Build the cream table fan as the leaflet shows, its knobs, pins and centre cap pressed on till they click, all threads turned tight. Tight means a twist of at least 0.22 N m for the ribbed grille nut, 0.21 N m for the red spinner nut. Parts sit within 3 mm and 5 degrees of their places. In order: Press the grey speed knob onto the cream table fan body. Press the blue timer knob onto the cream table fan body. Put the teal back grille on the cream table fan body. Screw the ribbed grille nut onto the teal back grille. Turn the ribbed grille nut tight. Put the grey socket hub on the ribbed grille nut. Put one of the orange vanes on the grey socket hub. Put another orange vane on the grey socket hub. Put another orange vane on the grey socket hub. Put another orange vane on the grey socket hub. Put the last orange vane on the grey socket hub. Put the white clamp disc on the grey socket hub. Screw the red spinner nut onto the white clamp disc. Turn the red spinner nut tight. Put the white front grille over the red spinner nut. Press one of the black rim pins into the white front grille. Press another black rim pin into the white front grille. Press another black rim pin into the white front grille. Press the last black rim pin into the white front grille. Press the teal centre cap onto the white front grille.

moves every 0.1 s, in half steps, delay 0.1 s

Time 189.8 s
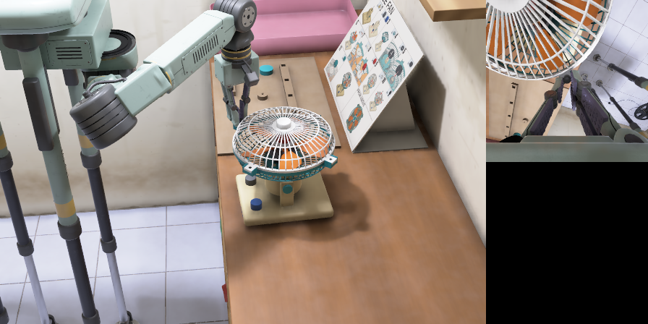C537 R492725599500600500410500456016e433683534

hold
hold
hold
R500484508
R500466520500498500507
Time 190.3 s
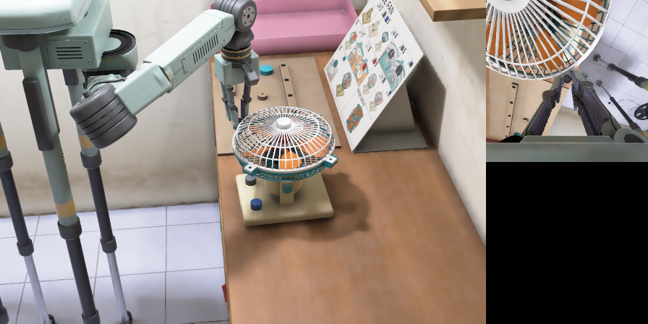C537 R492725599500600500410500456017e433683534

R498466550500494500500
R494480578500490500500
R492496602500486500500e570464536
R490510616500484500500e604488540
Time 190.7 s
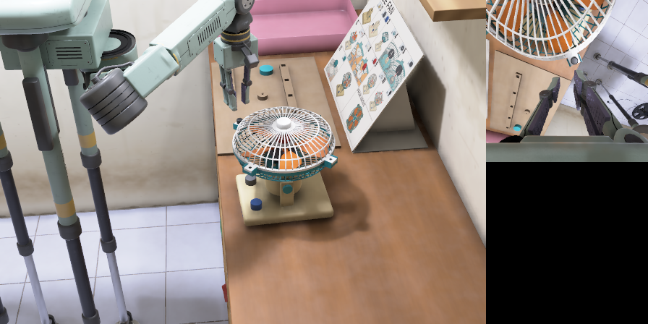C537 R491719612500600500413500451024e443675540

R490522622502484500500e632516548
R492530618502484500500e624514560
R492534618502484500500e622516576
R492536618502486500500e612512588
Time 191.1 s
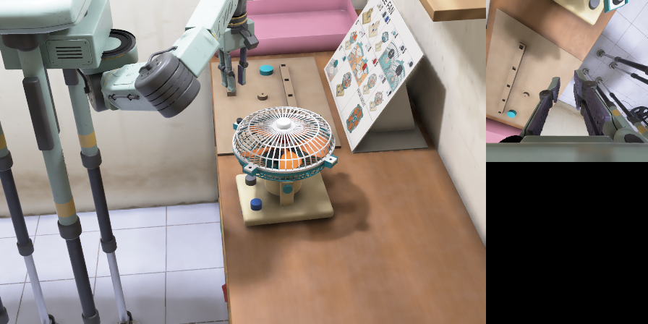C537 R490724638500600499420500441024e471676554

R492540618502486500500e612524598
R492542614502484500500e598524604
R492544618502484500500e580512612
R492546618502486498500e564504616
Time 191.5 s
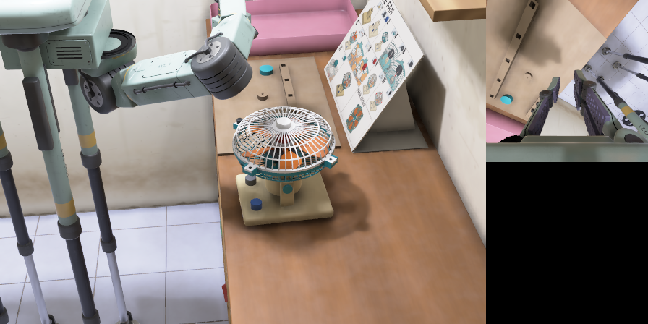C537 R488733664499600499427499432024e492679577

R492546614502486498500e564532616
R492548612502484500500e558546618
R494552614502484500500e542536618
R494552614502486498500e526524618
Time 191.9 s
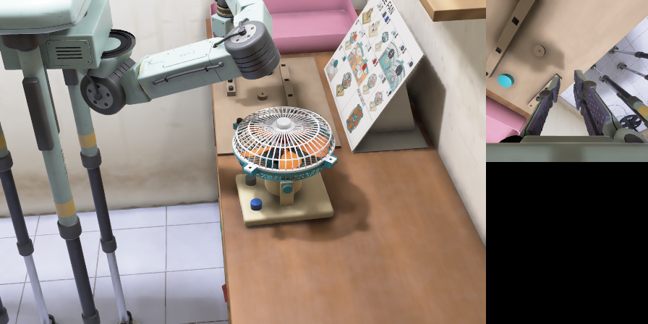C537 R486743689499600499435499424024e504686604

R494548604502488498500e516524606
R494546594502488500500
R496542574502490500500
R498532548502494498500
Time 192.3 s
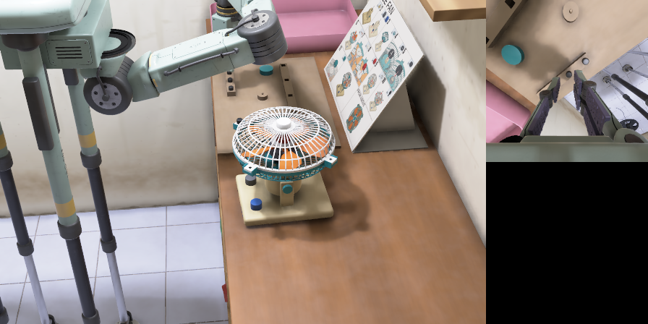C537 R484753711500600499443499418024e507690625

R502516522
R502504508502498500500
hold
hold
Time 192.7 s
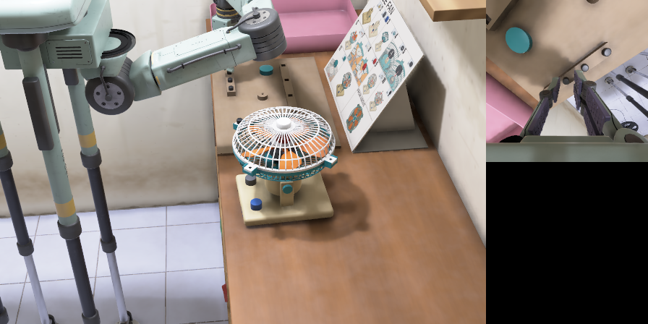C537 R484756715500600500445500417024e507692628

R502510500
R504518502
R502520502
R500516500
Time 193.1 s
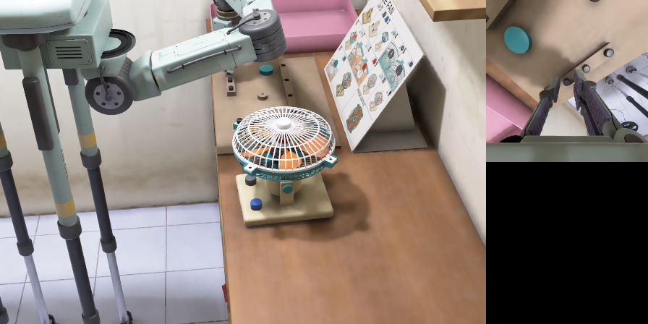C537 R484758715500600500445500417024e507693628

R500512500
R502508500
hold
R500502500
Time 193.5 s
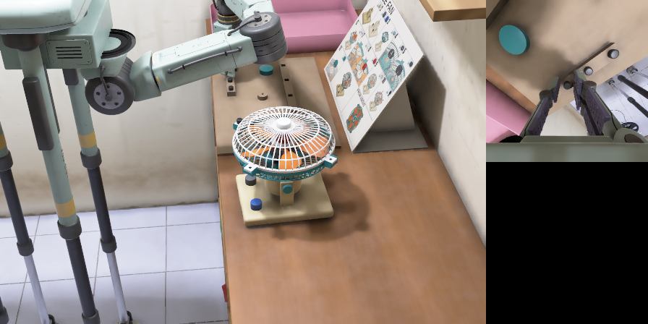C537 R485761716500600500445500417024e507694628

R500500500500500500476
hold
R500500500
hold
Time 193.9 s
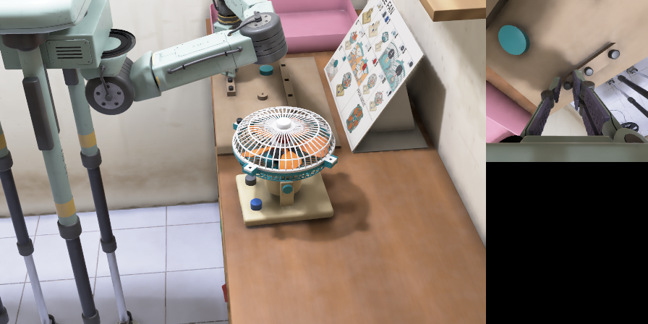C537 R485761716500600500445500417014e507694628

hold
hold
hold
hold
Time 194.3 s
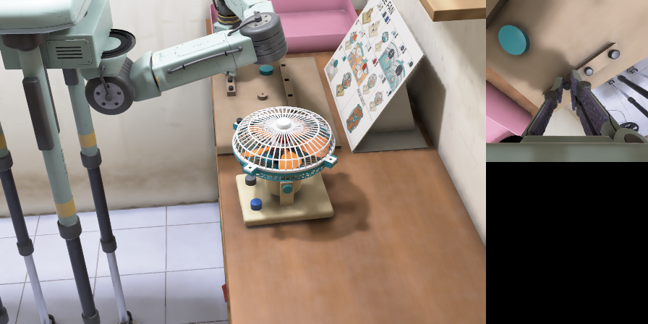C537 R485761716500600500445500417012e507694628

hold
hold
R500486500
R500472498
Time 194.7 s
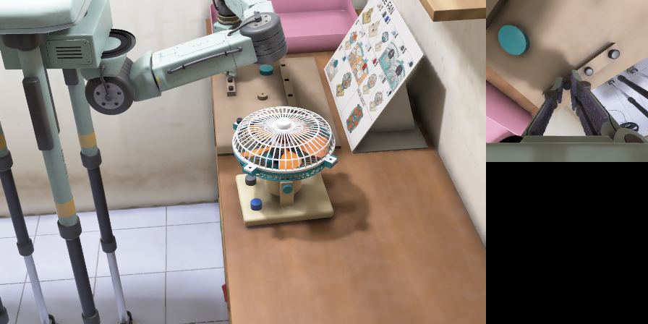C537 R484761715500600500445500417012e507693628

R502456494
R506444484
R518430456500498500500
R528422428500494500500e494474422
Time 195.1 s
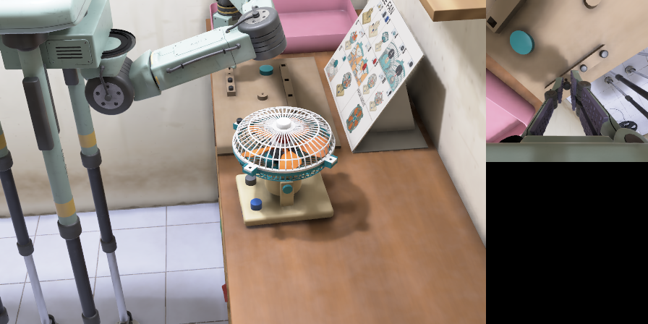C537 R485750713500600500445500417012e506687622

R536424406500492500500e492480402
R540432394498492500500e486484394
R542438390498492502500e480490392
R542442386498492502500e476500394
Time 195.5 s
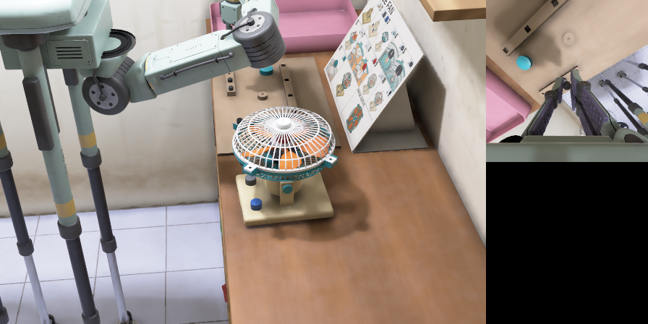C537 R493734692500600501450501414012e503684599

R544448386498492500500
R544454386498490500500
R546454382498490500500e454498402
R546458382498492500500e442484406
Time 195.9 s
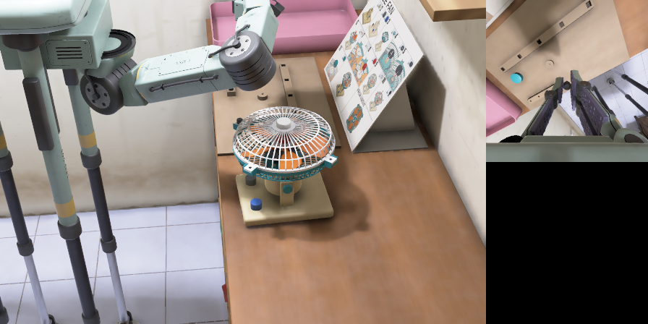C537 R503723667500600501456501410012e495685577

R546460378498492500500e440492412
R546462378498490500500e432484420
R546466380498490500500e432486430
R546468380498492500500e428478440
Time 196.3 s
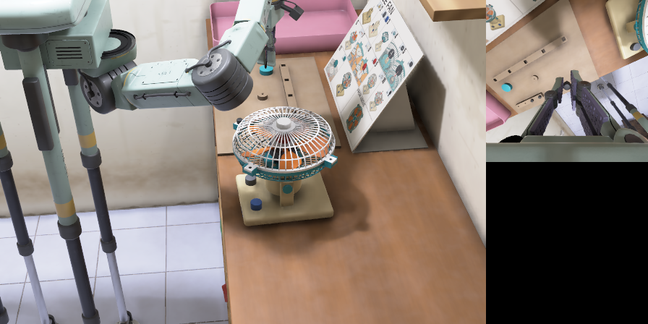C537 R512714641500600501462501408012e480682559

R548472378498492500500e436488448
R548474378498490500500e442490456
R548478378498490500500e446490464
R548482376498492498500e454494470
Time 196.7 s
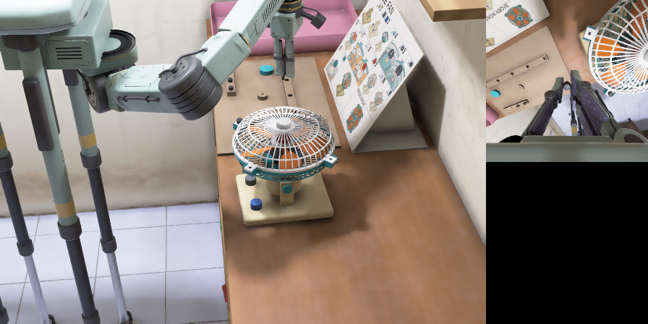C537 R522708615500600500468500405012e467679549

R546488378500492498500e456488478
R548494376500490500500e466496482
R548502374498490500500
R548514380498492498500
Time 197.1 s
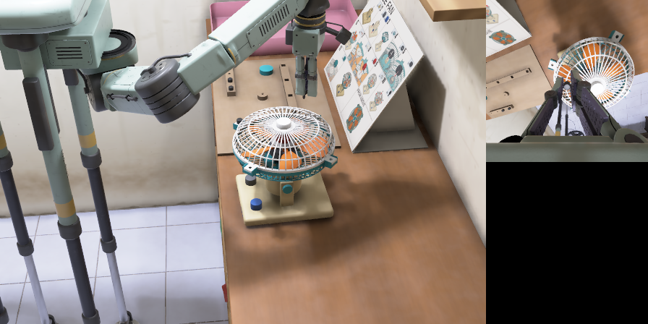C537 R532705587499600501475501403012e460680545

R546532388498492498500e488502492
R540544400498492498500e490504492
R526546432
R516544460498498498500
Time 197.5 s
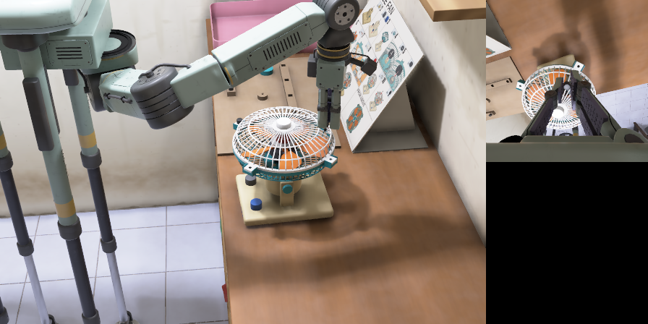C537 R541712564500600501480501402012e459682543

R508528484498498500500
hold
R502502502
hold
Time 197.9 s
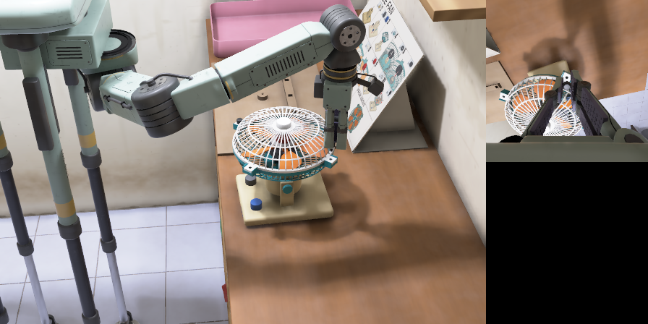C537 R542717561500600500482500402012e459684542

R500502500
hold
R500502500
R500510500
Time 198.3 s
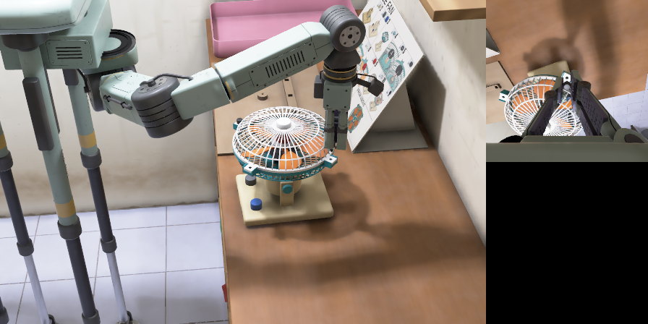C537 R543717561500600500481500402012e459684542

R500518500
R500520500
R498518500
R498516500
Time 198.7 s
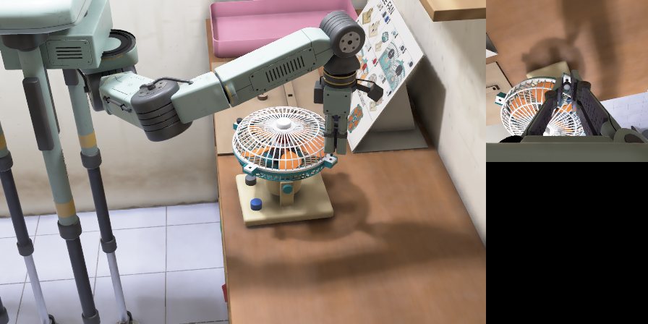C537 R542721561500600500481500402012e458686541

R500516500
R502516500
R500516500
R500520500
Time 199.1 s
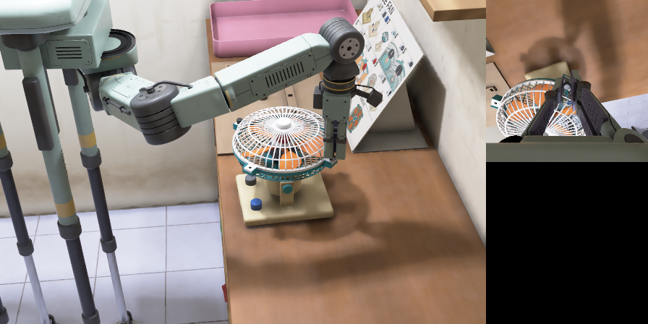C537 R542724561500600500481500402012e458687540

R500520500
R502524500
R502528500
R500522500
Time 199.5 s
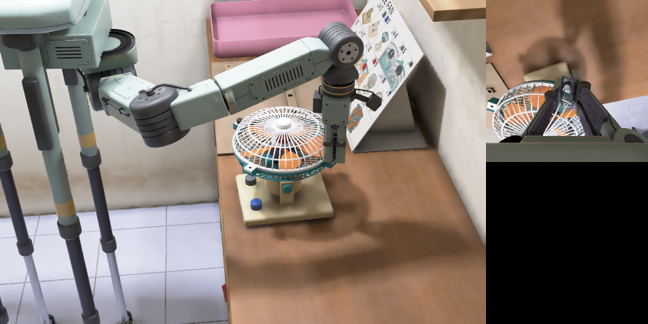C537 R542725561500600500481500402012e458688540

hold
hold
R502510500
R502500500
R500498500
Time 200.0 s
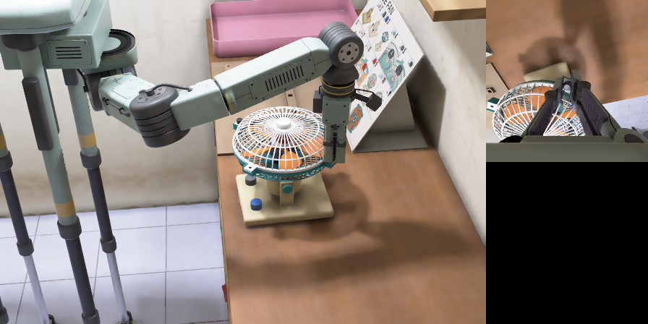C537 R542725561500600500481500402012e458688540

hold
hold
R500498500500500500510
R500498500500500500505
hold
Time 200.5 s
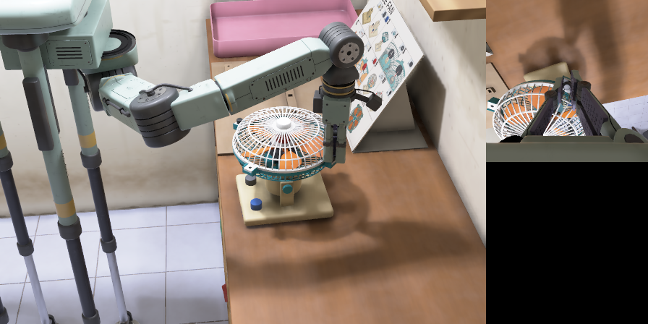C537 R542725561500600500481500402013e458688540

hold
hold
hold
R498476504
R496452512500500500507
